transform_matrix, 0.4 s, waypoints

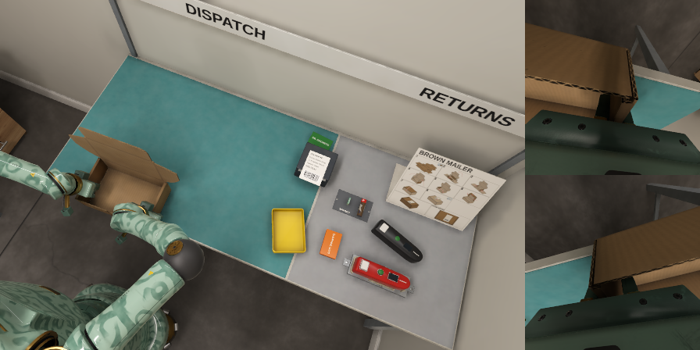R 472 -117 27, 34 3 -94, 2 100 3, 25. L 484 121 22, 35 1 -94, -3 100 0, 9. Base. Camera 278 -531 1235, 36 10 -93, 38 -92 5
right matrix: -0.942 0.020 0.336 0.472 0.030 0.999 0.025 -0.117 -0.335 0.034 -0.942 0.027; gripper: 0.025
left matrix: -0.937 -0.033 0.348 0.484 -0.032 0.999 0.010 0.121 -0.348 -0.002 -0.938 0.022; gripper: 0.009
base: 0.000 0.000 0.000

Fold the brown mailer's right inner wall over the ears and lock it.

right matrix: -0.941 0.029 0.336 0.474 0.029 1.000 -0.003 -0.123 -0.336 0.007 -0.942 0.025; gripper: 0.012
left matrix: -0.934 -0.025 0.356 0.484 -0.025 1.000 0.004 0.120 -0.356 -0.005 -0.934 0.020; gripper: 0.000
